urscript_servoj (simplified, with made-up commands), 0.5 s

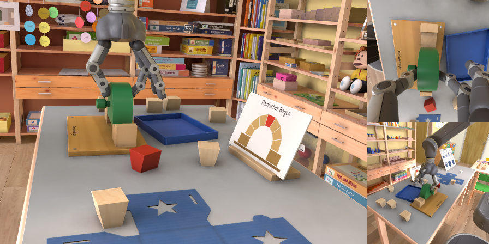R joints 0 12 17 118 -21 59 -1, 492 120 856, 1 -1 -100, 100 10 0, 39, tips 0 -32 175, 30 95 176, 0 29 177, -30 95 176. Torso joints 598. Base. Camera 455 -793 1041, 20 94 -28, 98 -19 7
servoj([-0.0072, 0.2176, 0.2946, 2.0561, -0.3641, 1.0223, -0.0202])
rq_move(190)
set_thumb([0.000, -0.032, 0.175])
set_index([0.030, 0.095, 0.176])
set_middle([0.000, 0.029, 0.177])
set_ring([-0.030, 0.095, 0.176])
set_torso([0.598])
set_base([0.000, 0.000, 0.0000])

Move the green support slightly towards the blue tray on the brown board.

servoj([-0.0195, 0.2523, 0.2895, 2.0820, -0.3707, 0.9494, 0.0216])
rq_move(215)
set_thumb([0.000, -0.018, 0.171])
set_index([0.030, 0.094, 0.177])
set_middle([0.000, 0.008, 0.171])
set_ring([-0.030, 0.094, 0.177])
